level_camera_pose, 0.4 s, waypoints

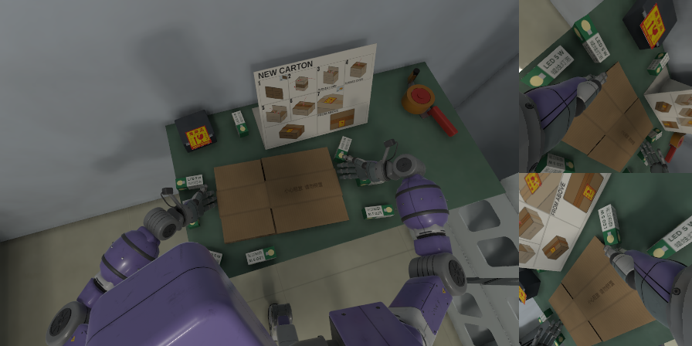R 256 885 334, -96 26 -13, 18 87 45, 30, tips 55 104 74, 27 143 96, 5 153 102, -18 144 98. L -111 881 252, 93 17 32, 28 -90 -34, 30, tips 55 -104 75, 27 -143 97, 4 -153 101, -17 -145 98. Base. Camera 987, 0 94 35, 100 0 0
R564721333404526487518587545030t500500500i500500500m500500500r500500500 L472720313593517532528410466030t500500500i500500500m500500500r500500500 B500500500

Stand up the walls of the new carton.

R566721333404524486516588545030t501500500m499500500r500501499 L467719308597496523506409460030t501500499r500499499
